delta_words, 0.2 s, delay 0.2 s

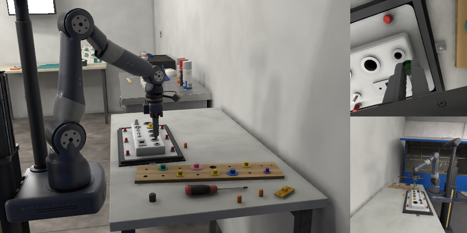R -86 422 1339, -1 100 0, 15 0 -99, 10. Base. Camera 531, -1 26 97, 100 3 0

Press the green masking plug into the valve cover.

R right 4 down 7 away 19 tipaway 0 close 10 B500500500
